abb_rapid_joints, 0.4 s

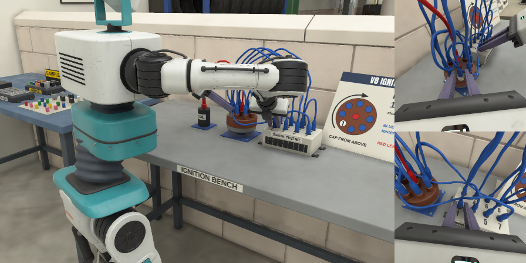R joints 91 48 -109 102 47 -35 55, 625 -160 88, 67 31 -67, 43 -90 1, 21. L joints 90 39 -105 114 33 -43 69, 563 25 124, 66 -46 -60, -57 -82 -1, 28. Torso joints 395. Base. Camera -406 -948 521, 60 73 -34, 77 -64 -1
T_ROB_R: MoveAbsJ [91.0,48.5,-109.2,102.5,46.9,-34.8,54.6], vmax, fine, tool0;
T_ROB_R: g_MoveTo 21.2;
T_ROB_L: MoveAbsJ [89.6,38.7,-105.1,114.0,32.6,-43.5,69.0], vmax, fine, tool0;
T_ROB_L: g_MoveTo 27.7;
Set_torso [395.2];
Set_base [0.0,0.0,0.0];

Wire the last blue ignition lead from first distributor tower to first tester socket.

T_ROB_R: MoveAbsJ [91.5,49.4,-109.1,103.8,47.0,-35.3,54.5], vmax, fine, tool0;
T_ROB_R: g_MoveTo 20.5;
T_ROB_L: MoveAbsJ [90.2,39.4,-105.0,115.1,33.2,-43.9,68.8], vmax, fine, tool0;
T_ROB_L: g_MoveTo 20.7;
Set_base [0.1,0.0,0.0];
